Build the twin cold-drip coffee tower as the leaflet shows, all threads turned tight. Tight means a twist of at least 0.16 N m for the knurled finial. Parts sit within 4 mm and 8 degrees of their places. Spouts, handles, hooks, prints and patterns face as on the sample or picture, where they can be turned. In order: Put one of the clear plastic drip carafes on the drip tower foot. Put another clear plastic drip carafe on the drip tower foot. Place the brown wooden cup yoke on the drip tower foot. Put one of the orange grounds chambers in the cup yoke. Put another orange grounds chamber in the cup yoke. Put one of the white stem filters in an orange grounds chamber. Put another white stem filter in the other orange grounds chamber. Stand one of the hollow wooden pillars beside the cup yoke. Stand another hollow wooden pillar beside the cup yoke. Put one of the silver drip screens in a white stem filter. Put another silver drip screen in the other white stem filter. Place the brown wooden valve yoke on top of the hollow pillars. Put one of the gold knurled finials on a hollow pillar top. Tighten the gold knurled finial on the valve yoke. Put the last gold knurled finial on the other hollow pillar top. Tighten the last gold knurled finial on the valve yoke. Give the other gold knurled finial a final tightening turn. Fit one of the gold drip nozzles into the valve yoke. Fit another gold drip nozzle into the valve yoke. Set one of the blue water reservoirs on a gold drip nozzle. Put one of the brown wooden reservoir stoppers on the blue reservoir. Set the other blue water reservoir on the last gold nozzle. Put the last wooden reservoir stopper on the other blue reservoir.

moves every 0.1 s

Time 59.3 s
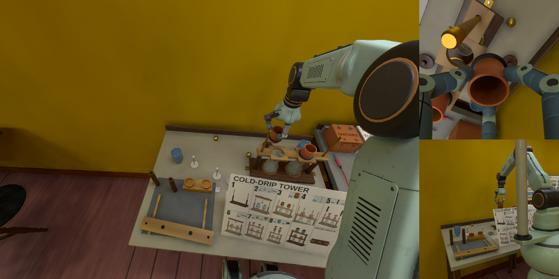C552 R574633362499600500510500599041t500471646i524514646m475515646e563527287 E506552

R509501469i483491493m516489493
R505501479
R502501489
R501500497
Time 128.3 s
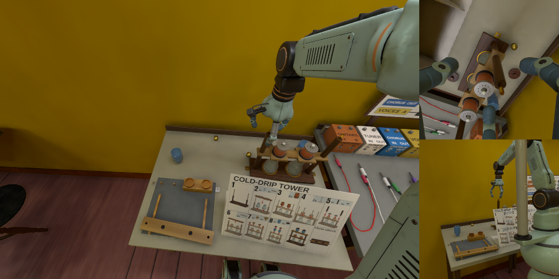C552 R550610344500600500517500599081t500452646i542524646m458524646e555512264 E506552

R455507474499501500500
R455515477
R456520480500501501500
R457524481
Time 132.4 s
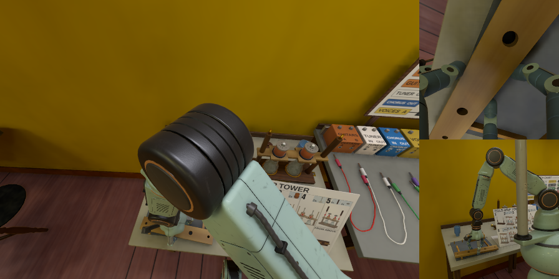C552 R472686286500600500520500598056t500461647i528519647m471519647e499542277 E506552

Rt500518496i492487498m509487498
Rt500521495i494486497m507486497
Rt500524493i496484496m505485496
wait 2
R500492500
R502482500t500506498i503498499m496498499
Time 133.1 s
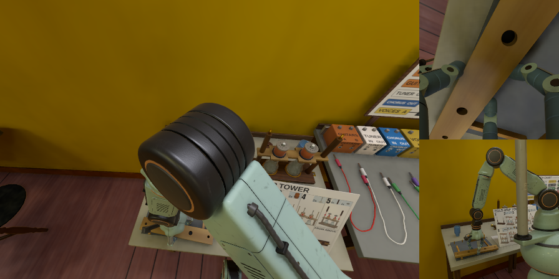C552 R472685286500600500520500598054t500461648i528518647m473518647e500541276 E506552

R507474502t500509497i505498498m494497498
R514469504t500512496i506497498m493496498
R522465506t500516495i506495498m493494498
R527463508t500518494i504492499m495491499
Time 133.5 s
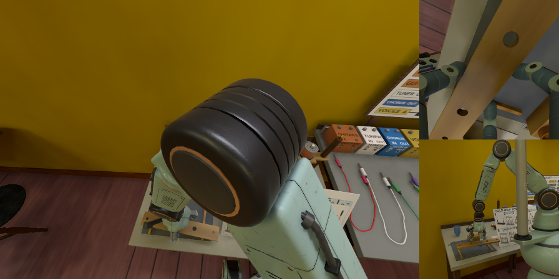C552 R478672288500600500520500598060t500462646i532520646m468520645e510530273 E506552

R531461510t500520494i501488500m498488500
R534459511
R535459511
R535459511t500503501i495494501m507495501
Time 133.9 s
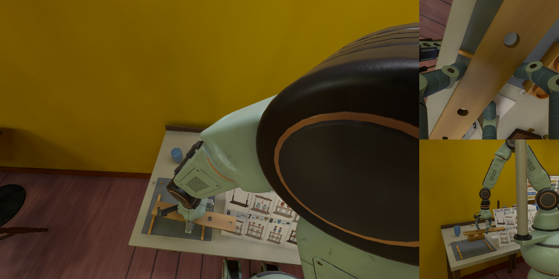C552 R492654292499600500520500598060t500463646i532520647m467520647e529517266 E506552

R536461512t500504501i493491500m509492500
R537462513500499499500t500507501i492488499m509491499
R538463515t500512499i491487497m511489497
R538464516500499499500t500517497i492487495m508490496
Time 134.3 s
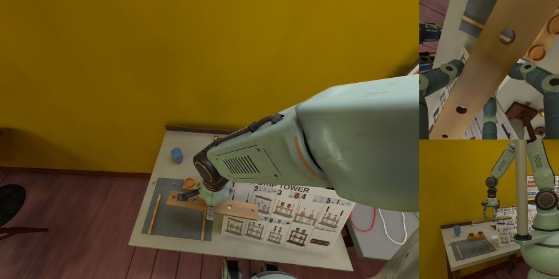C552 R508637297499600500519500598055t500458649i528516648m473517648e546509254 E506552

R538467517t500522494i495489496m505490496
R540468520500499499500
R541471522
R542474524500499499500t500509496i504502499m494500500
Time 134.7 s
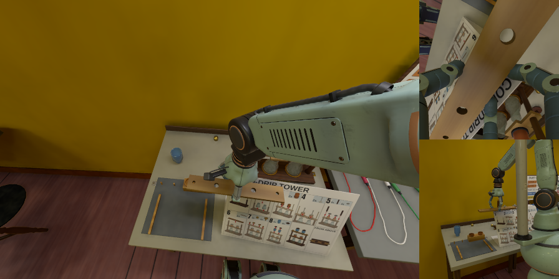C552 R525623305499600500517501599053t500460648i527516647m474518646e554506244 E506552

R543476527500498499500t500513494i506502499m490499500
R542479528t500514494i508501499m488497500
R543483530t500517493i508496500m489494500
R544485532500499498500t500517495i505491501m494489500
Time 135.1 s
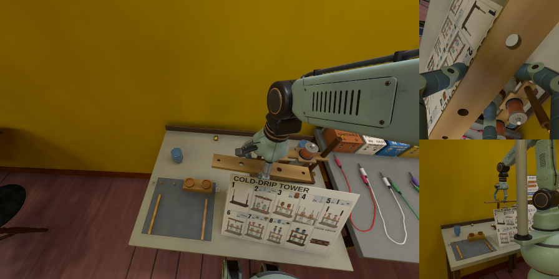C552 R544614317498600500515501599062t500464645i533523646m465521647e555506244 E506552

R543488532t500517497i500485501m501485500
R544490533501499499500
R544492534501499499500
R545494535500499499500t500502500
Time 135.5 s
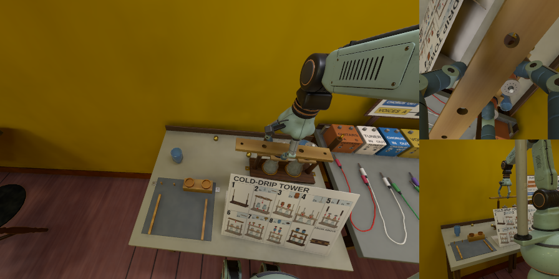C552 R560610329498600500514500599063t500462647i534521648m464519648e557508253 E506552

R544497534500499499500t500504500
R543499534t500508499
R542501533501499499500t500516498i498492499
R539502530t500523495
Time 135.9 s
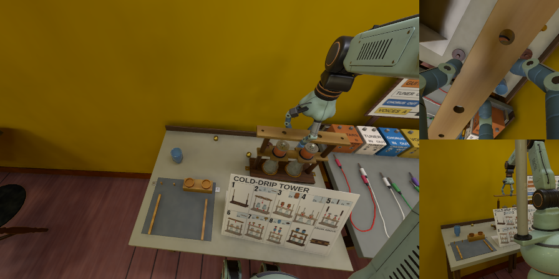C552 R582608346498600500512500599063t500457648i534516648m464514648e563514267 E506552

R530502523t500528492i497493499
R520501516
R509500507500499499500
hold
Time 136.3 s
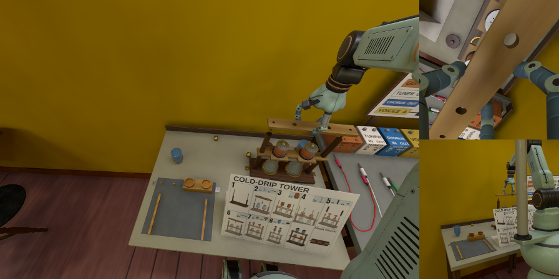C552 R591609353499600500511500599062t500462647i533521649m463518649e567518274 E506552

R500500500
hold
R500500500501500500500
R499502499502499500500
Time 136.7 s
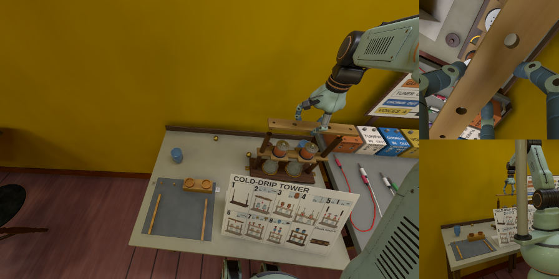C552 R591609353499600500511500599062t500462647i533521649m463518649e567518274 E506552

R498505498503497500500
R498507499503497500500
R499509499502498501500
R500509500
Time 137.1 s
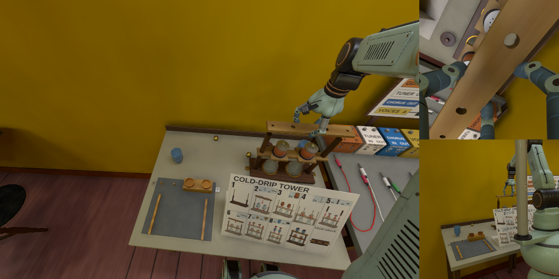C552 R591612352499600504507496600062t500462647i533521649m463518649e567517273 E506552

R500508500501500500500
R500507500
R500506500
R500504500
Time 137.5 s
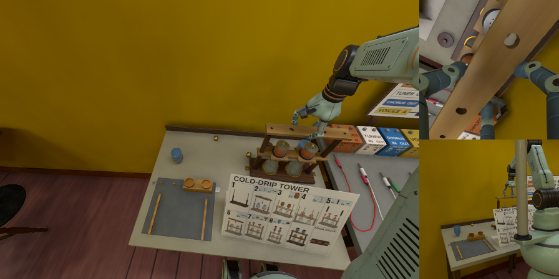C552 R591615353499600505507495600062t500462647i533521649m463518649e567518273 E506552

hold
hold
R499505499
R499510499
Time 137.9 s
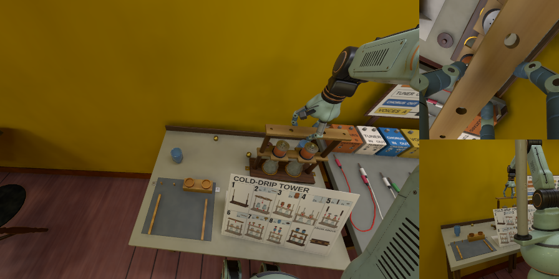C552 R591617352499600505507495600062t500462647i533521649m463518649e567518274 E506552

R500511500
R500509500t500503499
R500505500t500505498
Rt500507498
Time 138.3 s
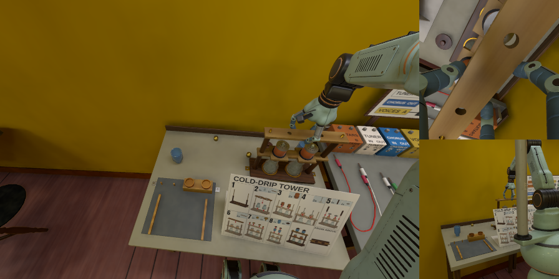C552 R591620352499600505507495600063t500460647i532520649m463517649e567519275 E506552

Rt500512497
Rt500517496
Rt500514497i497495499m503494499
Rt500504500i500497500m501497500
R500499499t500498500i501500500m499500500
R500491500t500495500i503500500m497500500
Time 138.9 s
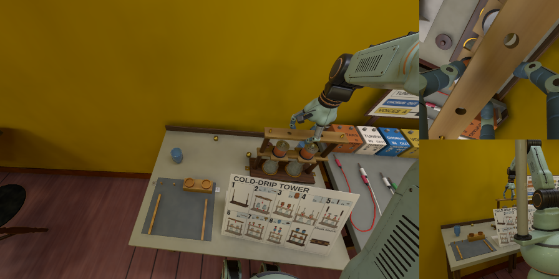C552 R591620352499600505507495600064t500460647i533521649m463518649e567519275 E506552

R498481500499501500500t500494500i505501500m495501500
R491473502498504500500t500488499i513506498m490506498
R485472505497506500500t500494500i510505498m494506498
R484481506496507499500t500498500i506503498m498505498
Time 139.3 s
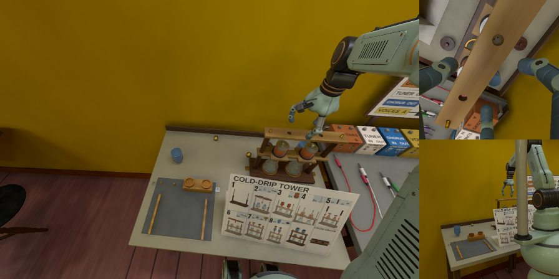C552 R587610354499600503512497599083t500450647i542525648m456522648e565517273 E506552

R486491506497506499500i501500499m502502499
R492497503498503500500i499499500
Ri499499500
hold
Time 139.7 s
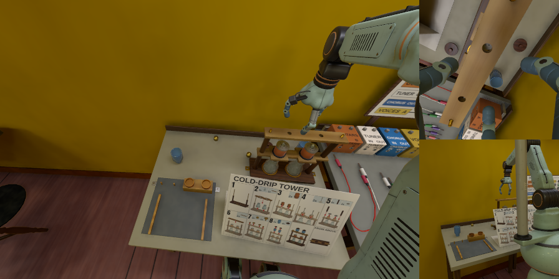C552 R583607355500600499517501598082t500451647i543525647m457524647e564518274 E506552

hold
B504502500
B514508502
B524514503
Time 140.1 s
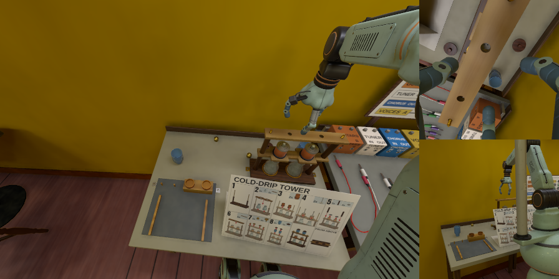C552 R583607355499600500517500598082t500452647i542525647m457524647e564518276 E506552

B528516503
B521512502
hold
hold
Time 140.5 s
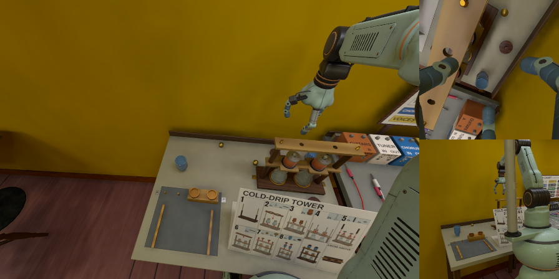C552 R583608354500600499517501598082t500452647i542525647m457524647e565518273 E506552

hold
hold
R499501503
hold
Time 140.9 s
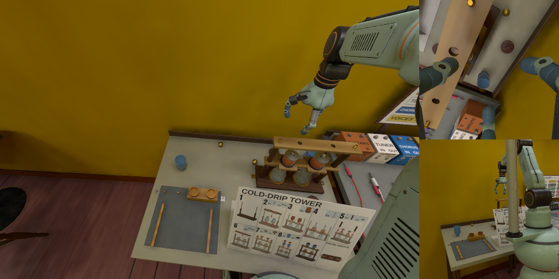C552 R583607355500600499517501598082t500452647i542525647m457524647e564518274 E506552

hold
hold
hold
R497505507500501500500t500504500i497498500m503499500
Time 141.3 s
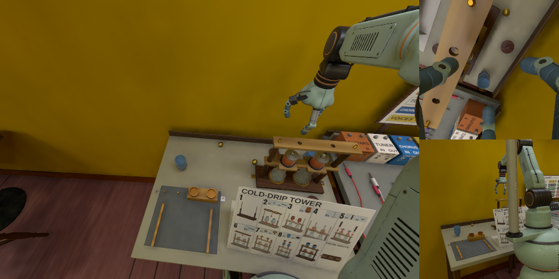C552 R583607355500600499517501598082t500452647i542525647m457524647e564518274 E506552

R493510515499502500500t500512500i490494500m511494500
R488519523499504500500t500512500i490494500
R485527527499506500500t500512500i489494500m511494500
R484535524499507500500t500504499i495497499m505497499
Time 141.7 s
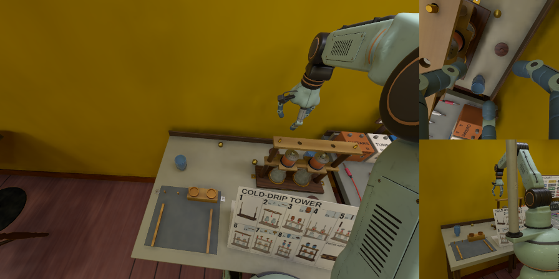C552 R579615364500600498523503597059t500464647i533519647m467519647e564525284 E506552

R484541520499507500500t500513496i484491495m516491495
R485544515499507500500t500504499i495497499m505497499
R486545510500506500500t500511497i487493496m513493496
R486547506500506500500t500495502i505503502m495503502
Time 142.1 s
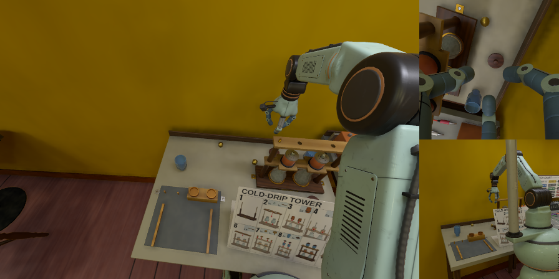C552 R572634370500600495533504594038t500472645i523513645m477513645e563535295 E506552

R487547503499506500500
R487547500499506500500
R488548496500506500500
R488547492500505500500
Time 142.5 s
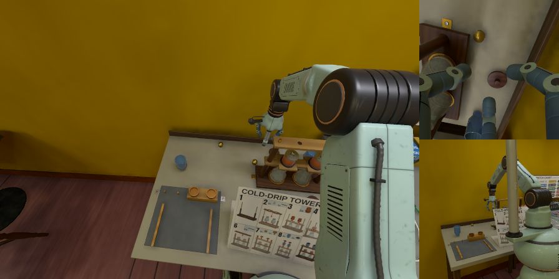C552 R566655370499600494542506590048t500467646i528516646m472516646e561544303 E506552

R489545488499504500500
R491542486499504500500
R492538486500503500500
R494528489500502500500
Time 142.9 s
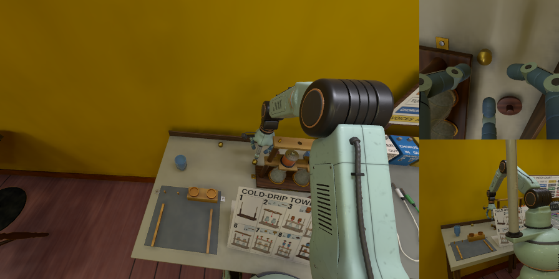C552 R562674365499600492547507588049t500467647i528516646m472516646e559551307 E506552

R496519492
R498509496
hold
hold
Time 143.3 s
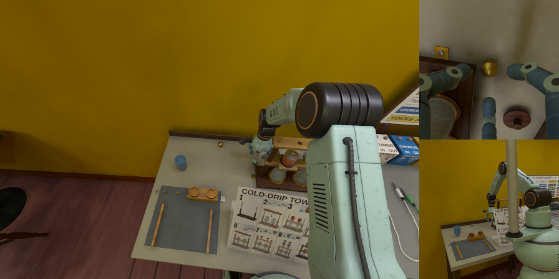C552 R561679363499600492548507587049t500467647i528516646m472516646e559553308 E506552

R500506499t500505500i496498500m503498500
R500513499
R500517499t500505500m503498500
R500518500t500505500i496498500m503498500
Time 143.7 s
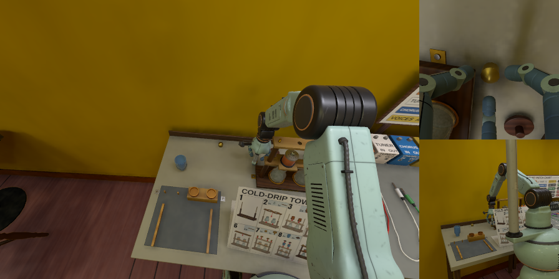C552 R561684362499600492548507587042t500472647i525515646m475515646e559556310 E506552

R500515500t500505500i497498500m503498500
R500511500t500505500i497498500m503498500
R500506500t500505500i497498500m504498500
Rt500505500i497498500
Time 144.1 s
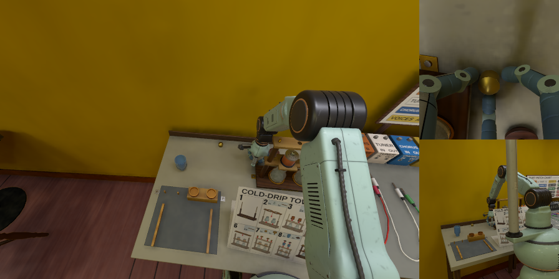C552 R561689362499600492548507587034t500477647i522513646m477513646e559559312 E506552

Rt500505500i497498500m504498500
Rt500505500i496498500
Rt500505500i496498500m503498500
Rt500505500i496498500m503498500
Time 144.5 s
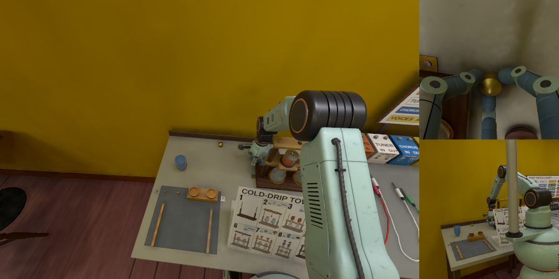C552 R561689362499600492548507587024t500483647i518511646m481511646e559559312 E506552

Rt500500499i501500500m504498500
Rt500511494i486491493m514492493
Rt500523486i472483481m527484481
Rt500531479i463479468m535480469
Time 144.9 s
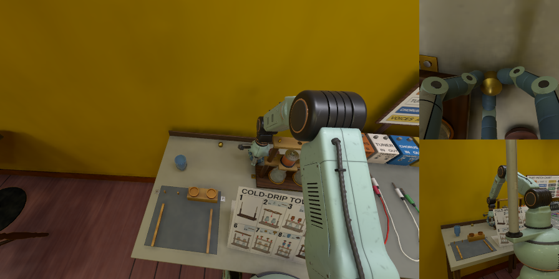C552 R561689362499600492548507587019t500485646i517509646m484509646e559559312 E506552

R500498500t500529480i463479469m534481471
R501489500t500528481m533481473
R504479501
R509469504m533482474
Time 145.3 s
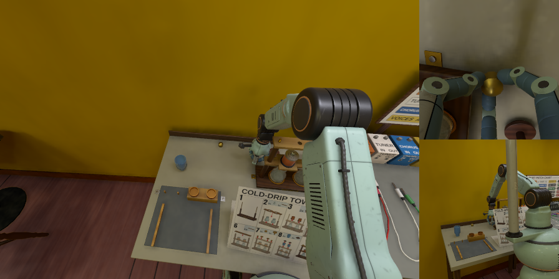C552 R562685362499600492548507587017t500487645i517510646m485508645e559556310 E506552

R514460507
R518455509500498501500
R521452509500495501500
R522453507500489500500
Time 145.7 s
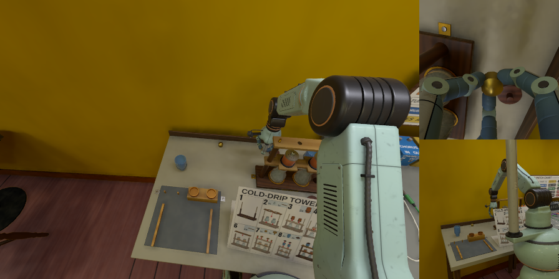C552 R569665366498600493545507589017t500487645i517510646m485509645e563547304 E506552

R520458505501484500500
R517464504501482501500
R516470502501482501500
R515473500501482501500
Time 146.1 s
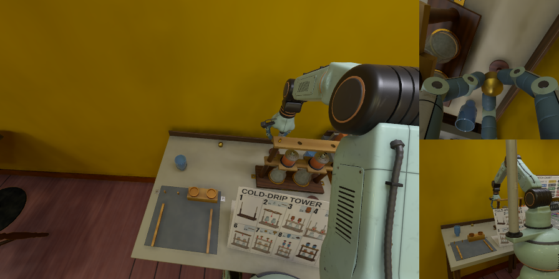C552 R577649368499600494520506598017t500487645i517510646m485509645e566539299 E506552

R514474499500482500500t500527482i463478468
R514475498500481500500
R514476497501481500500
R515477495501482501500
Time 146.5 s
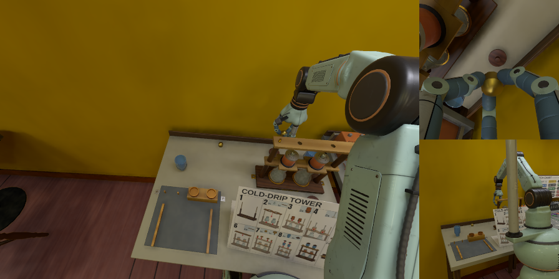C552 R583638367500600495491504600017t500487645i517510646m485509645e568535294 E506552

R515479494501482501500
R515480494501481500500
R515480493501482500500
R515481492500482500500t501527482m533483474
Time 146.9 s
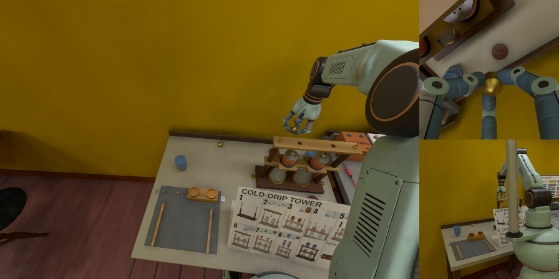C552 R590629364499600497464502593017t500487645i517510646m485509645e570530289 E506552

R516482491500481500500
R516483490501481500500
R516483489501482500500
R516484488500482500500
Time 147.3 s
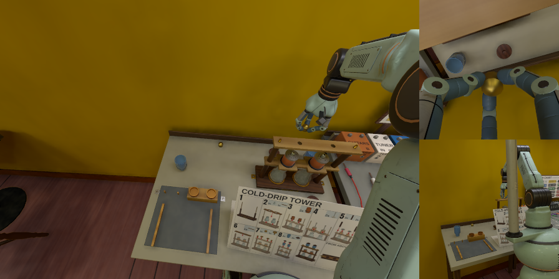C552 R597621360500600499439501579017t500487645i517510646m485509645e571526284 E506552

R516485489500481499500
R516486489501481499500
R517486488501481500500
R517488487500482500500
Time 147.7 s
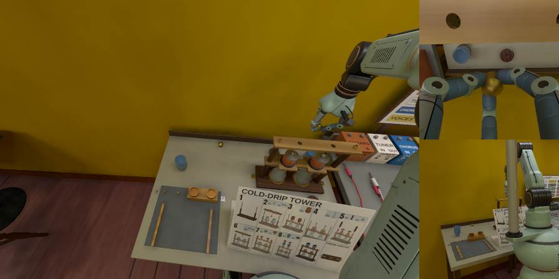C552 R604615355500600500419500559017t500487645i517510646m485509645e573523279 E506552

R517489487500482499500t501527483i463478467
R516490488500482499500
R515491488501481500500
R514493489501481500500
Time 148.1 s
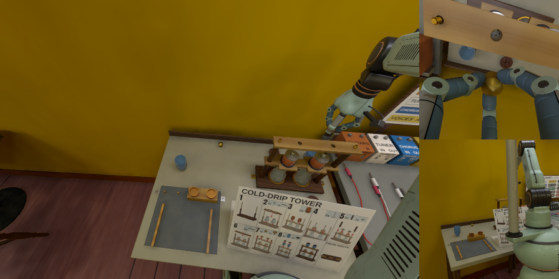C552 R611611349500600501406500534017t500487645i517510646m485509645e574520275 E506552

R513495490500482499500
R512496491500482498500
R511497491500481499500t501527483i462478466m533484475
R511497491500481499500
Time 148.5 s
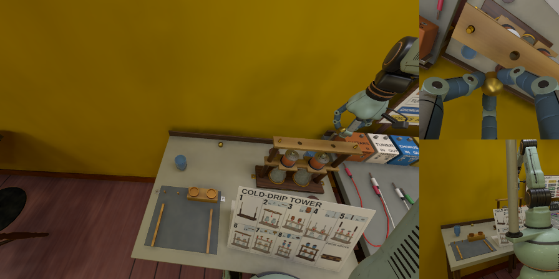C552 R617609345501600502400501506017t500487645i517509646m485509645e575519272 E506552

R511498491501482499500
R510499492501482499500t501526483i463479467m533483475
R510499492500482499500t501526483
R510499492500481499500t501526483
